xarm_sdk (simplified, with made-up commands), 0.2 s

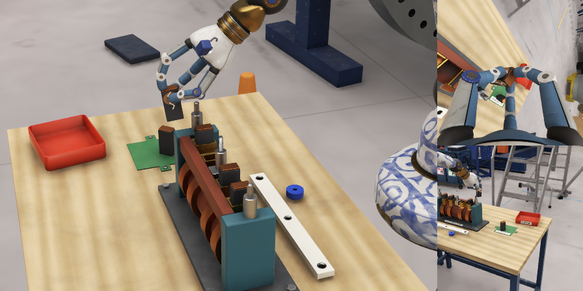R 627 -96 253, 72 -10 -68, 23 -90 37, 18, tips 0 -18 145, 13 8 144, -15 9 145. Camera 897 1100 832, -25 -83 -50, -95 30 -1
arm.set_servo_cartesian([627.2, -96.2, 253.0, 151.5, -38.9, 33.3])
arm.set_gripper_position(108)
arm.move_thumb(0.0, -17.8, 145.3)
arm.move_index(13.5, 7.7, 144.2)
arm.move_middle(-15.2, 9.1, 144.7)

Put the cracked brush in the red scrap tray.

arm.set_servo_cartesian([654.0, -144.1, 240.8, 150.9, -38.8, 30.7])
arm.set_gripper_position(19)
arm.move_thumb(0.0, -7.1, 139.9)
arm.move_index(5.1, 2.9, 139.1)
arm.move_middle(-3.9, -0.5, 137.7)
